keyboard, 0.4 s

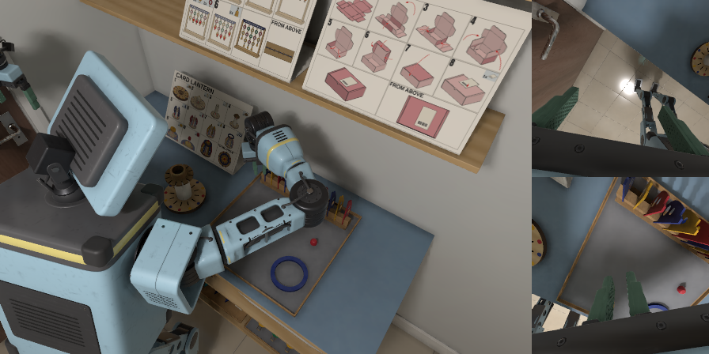R -18 940 828, 0 100 1, 99 0 13, 18. L -747 694 889, -1 100 0, 97 1 -26, 110. Base. Camera 1157, 0 76 65, 100 0 0

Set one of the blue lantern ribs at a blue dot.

R> d92 f1 s16 e14
